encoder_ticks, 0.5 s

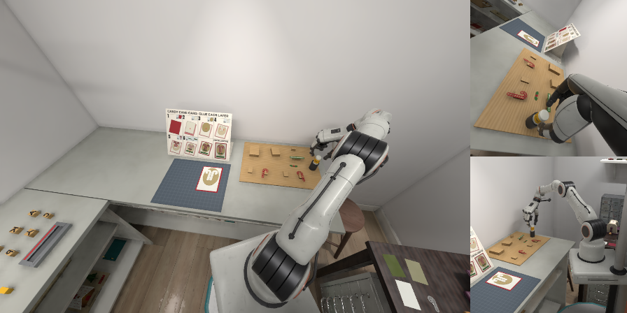R joints 61 53 55 0 107 -151, 474 -505 923, 1 0 -100, 64 77 1, 28, tips 22 32 177, 22 100 178, 9 62 105, -14 57 94, -30 55 85. Torso joints 498. Base. Camera 18 131 1566, 66 -20 -72, -29 -96 0
2743,2650,2669,2053,3265,324,28,22,32,177,22,100,178,9,62,105,-14,57,94,-30,55,85,498,0,0,2048

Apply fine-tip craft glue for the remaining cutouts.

2740,2660,2692,2073,3223,328,16,22,42,177,22,92,178,9,62,105,-14,57,94,-30,56,85,499,0,0,2048
